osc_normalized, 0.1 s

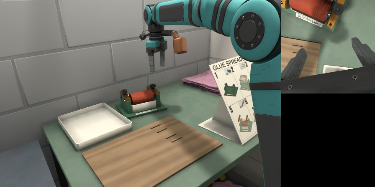R 739 -238 1022, 0 0 -100, 32 -95 0, 90. Base. Camera 59 404 1256, 74 -57 -36, -64 -77 -8

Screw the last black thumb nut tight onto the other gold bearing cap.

[0.000, 0.000, 0.000, 0.000, 0.000, 0.000, -0.64, 0.000, 0.000, 0.000]
